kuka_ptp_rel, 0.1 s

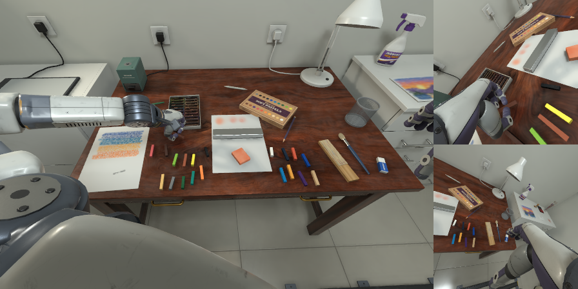R joints 111 53 -80 129 -99 94 -105, 449 -168 1081, 0 0 -100, 100 0 0, 96, tips 15 -12 123, 21 106 124, 4 106 125, -13 107 122, -28 104 102. L joints 61 88 -85 123 42 -45 60, 456 383 803, 2 -2 -100, -100 -5 -2, 0, tips 18 -35 106, 19 -55 108, 6 -44 66, -10 -42 59, -22 -40 54. Torso joints 619. Base. Camera 116 36 1324, 55 30 -78, 47 -88 0

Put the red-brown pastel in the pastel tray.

R: PTP_REL {A1 -0.04, A2 0.02, A3 -0.03, A4 0.07, A5 -0.06, A6 -0.03, A7 0.05}
L: PTP_REL {A1 1.06, A2 -4.92, A3 0.55, A4 -4.19, A5 -0.24, A6 -5.98, A7 4.98}
